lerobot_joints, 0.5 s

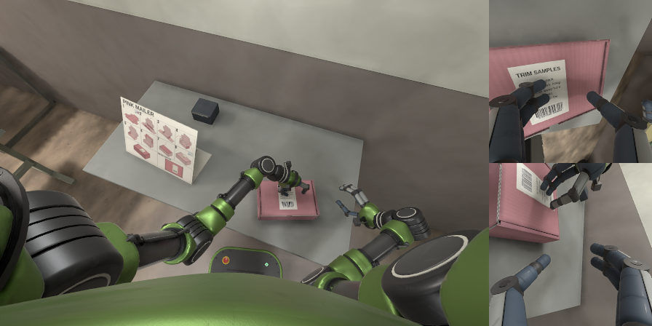R joints 54 -10 103 27 -104 -80, 396 -353 181, 71 58 -40, 47 5 88, 60, tips 0 -39 145, 12 38 147, -12 38 147. L joints -35 9 75 63 -60 100, 422 -185 116, -5 -40 -91, -6 -91 41, 58, tips 0 33 145, 12 -45 148, -12 -39 148. Torso joints 784. Base. Camera 97 4 970, 46 4 -89, 9 -100 0
{"right_j1.pos": 53.8, "right_j2.pos": -9.6, "right_j3.pos": 103.4, "right_j4.pos": 27.1, "right_j5.pos": -104.2, "right_j6.pos": -79.5, "right_grip.pos": 48, "right_thumb_x.pos": 0.0, "right_thumb_y.pos": -39.1, "right_thumb_z.pos": 145.5, "right_index_x.pos": 11.5, "right_index_y.pos": 37.6, "right_index_z.pos": 146.7, "right_middle_x.pos": -11.5, "right_middle_y.pos": 38.2, "right_middle_z.pos": 146.8, "left_j1.pos": -35.1, "left_j2.pos": 9.2, "left_j3.pos": 75.4, "left_j4.pos": 63.1, "left_j5.pos": -60.5, "left_j6.pos": 100.4, "left_grip.pos": 46, "left_thumb_x.pos": 0.0, "left_thumb_y.pos": 33.4, "left_thumb_z.pos": 145.0, "left_index_x.pos": 11.5, "left_index_y.pos": -44.8, "left_index_z.pos": 148.2, "left_middle_x.pos": -11.5, "left_middle_y.pos": -39.2, "left_middle_z.pos": 147.5, "t1.pos": 784.1, "forward.pos": 0.0, "left.pos": 0.0, "turn_left.pos": 0.0}

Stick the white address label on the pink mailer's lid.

{"right_j1.pos": 53.8, "right_j2.pos": -9.4, "right_j3.pos": 103.2, "right_j4.pos": 27.1, "right_j5.pos": -104.2, "right_j6.pos": -79.5, "right_grip.pos": 48, "right_thumb_x.pos": 0.0, "right_thumb_y.pos": -39.4, "right_thumb_z.pos": 145.5, "right_index_x.pos": 11.5, "right_index_y.pos": 38.0, "right_index_z.pos": 146.7, "right_middle_x.pos": -11.5, "right_middle_y.pos": 38.2, "right_middle_z.pos": 147.1, "left_j1.pos": -36.4, "left_j2.pos": 7.4, "left_j3.pos": 76.0, "left_j4.pos": 63.9, "left_j5.pos": -59.0, "left_j6.pos": 100.4, "left_grip.pos": 44, "left_thumb_x.pos": 0.0, "left_thumb_y.pos": 33.6, "left_thumb_z.pos": 145.1, "left_index_x.pos": 11.5, "left_index_y.pos": -44.6, "left_index_z.pos": 148.4, "left_middle_x.pos": -11.5, "left_middle_y.pos": -33.2, "left_middle_z.pos": 146.6, "t1.pos": 783.6, "forward.pos": 0.0, "left.pos": 0.2, "turn_left.pos": 0.0}
